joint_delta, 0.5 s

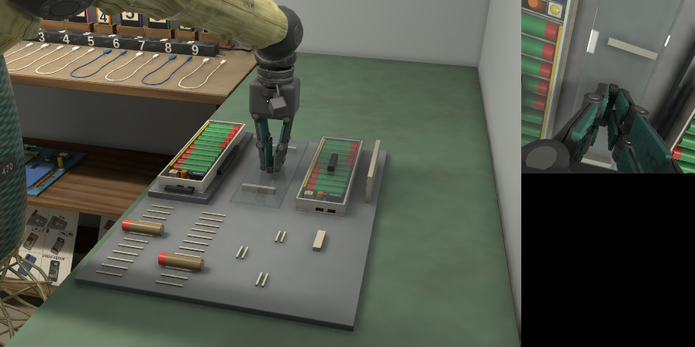R joints 125 9 63 99 -56 -68 -15, 644 164 47, 0 0 -100, -100 -1 0, 11. Torso joints 458. Camera 879 -876 541, -22 87 -44, 97 25 1

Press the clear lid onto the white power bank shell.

R542513527548517496536489
